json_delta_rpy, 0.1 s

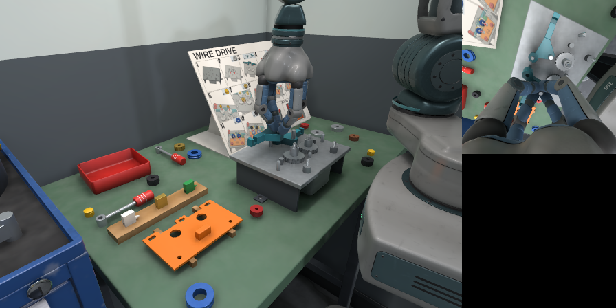R 382 -3 143, 2 1 -100, -85 53 -1, 3, tips 0 -7 155, 10 0 157, 0 15 158, -10 0 156. Base. Camera 133 524 364, 52 -72 -45, -82 -58 -1

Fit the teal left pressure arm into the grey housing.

{"arm": {"position": {"x": 0.8, "y": -0.9, "z": -0.6}, "rotation": {"roll": 0.2, "pitch": 1.1, "yaw": 0.4}, "grip": 0.00, "index": {"index_x": -0.5, "index_y": 1.0, "index_z": -1.1}}}
